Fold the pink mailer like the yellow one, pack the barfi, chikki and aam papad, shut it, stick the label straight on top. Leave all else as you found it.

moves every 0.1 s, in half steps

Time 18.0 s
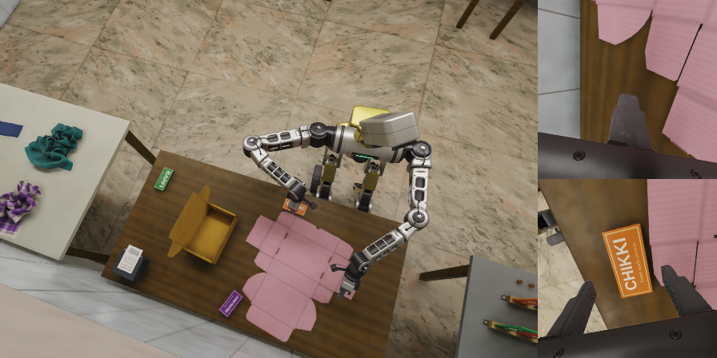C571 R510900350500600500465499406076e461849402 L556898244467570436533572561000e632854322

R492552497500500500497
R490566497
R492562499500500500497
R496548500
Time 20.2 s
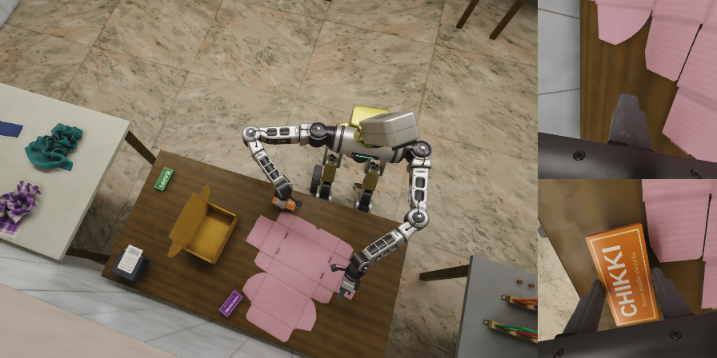C571 R493908355500600500464500407053e459853419 L556898244467570436533572561000e632854322

R400492540500502500500
R400502540
R403512538
R411528535
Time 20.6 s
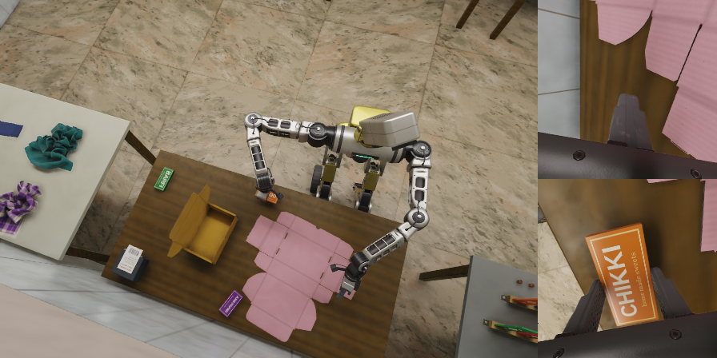C571 R475908363500600500463500407053e461854435 L556898244467570436533572561000e632854322

R421540532e509508537
R452538520
R483524507500502500500
R500510498
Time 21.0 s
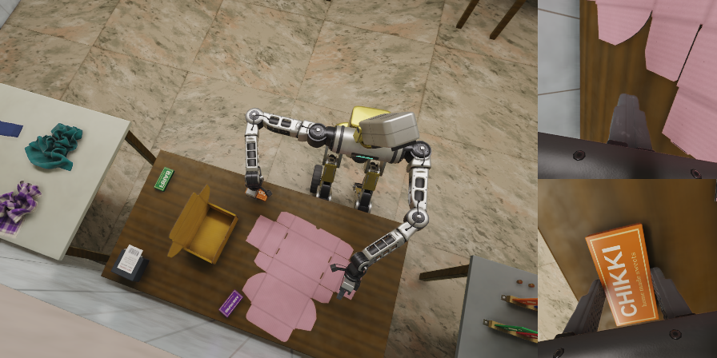C571 R461916368500600500463500407053e462855440 L556898244467570436533572561000e632855322

R502504500500500502518
hold
R502500500500500500500
hold
hold
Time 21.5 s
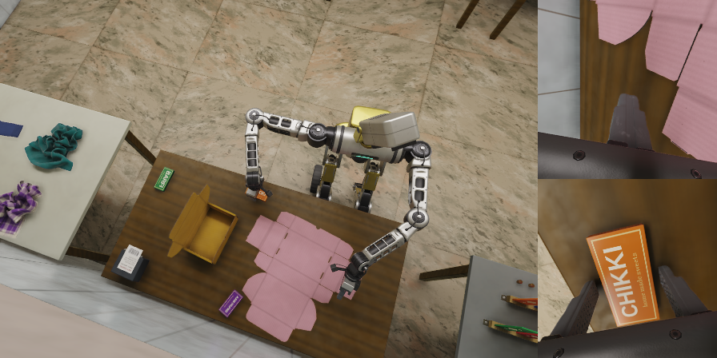C571 R461916368500600500463500407071e462855440 L556898244467570436533572561000e632855322

hold
R500464498
R499432490
R498442454492502503500
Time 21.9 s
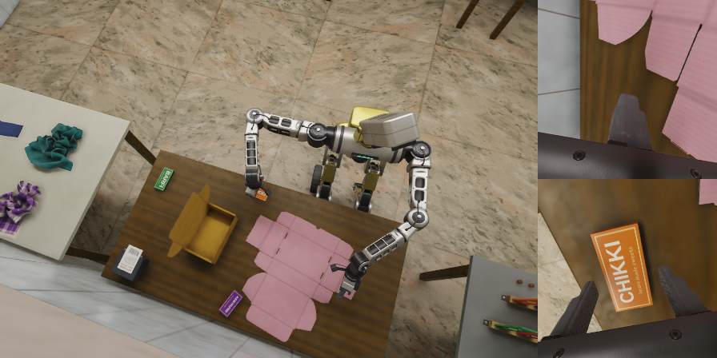C571 R461907366500600499463499407071e462855440 L556898244467570436533572561000e632855322

R497474411485504507497
R497490387481504511500
R499490384479504510497e488488421
R499488386479506510500e494484423 Le500494498
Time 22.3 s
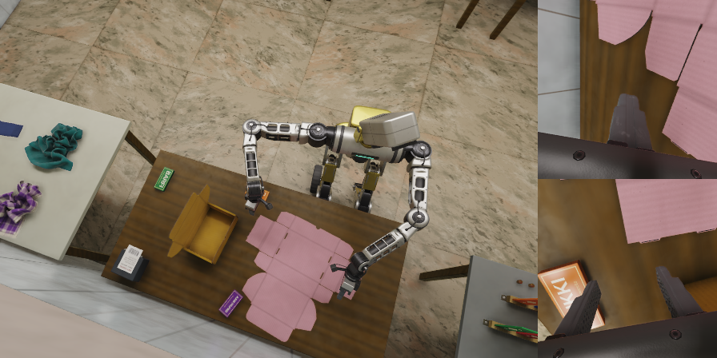C571 R461904343493599486460484410065e459854425 L556898244467570436533572561000e632854322

R497490387479506510497e498486422 Le500498498
R495490385479504510500e504492424
R495488385479504510497e508492422
R497486385479506510500
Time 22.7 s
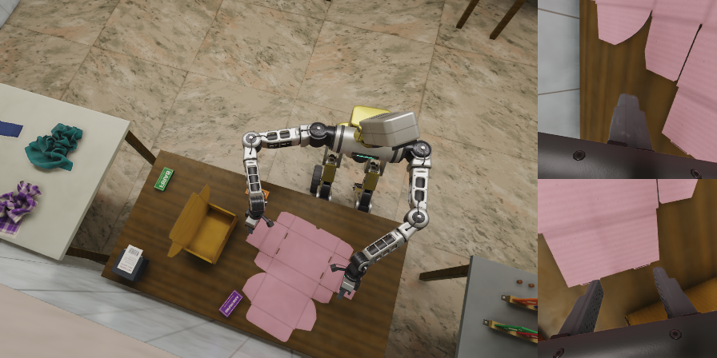C571 R460902319485595472459468415059e460851408 L556898244467570436533572561000e632854322

R497486387479506510497
R497488387479504512500
R497488393481504511497
R497492434487502507500
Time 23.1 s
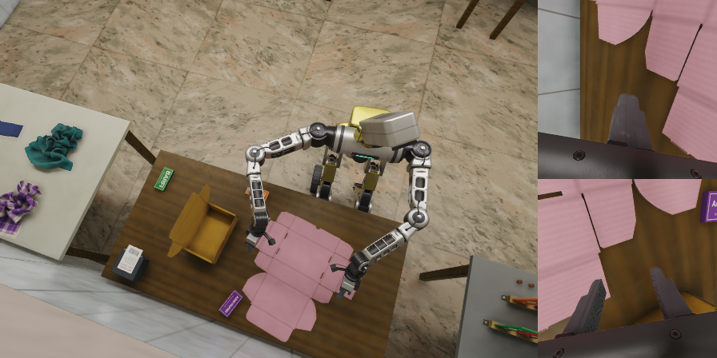C571 R460899296478589461459455421053e464851391 L556898244467570436533572561000e632854322

R498498476494502504497
hold
R498502500500500500497
hold
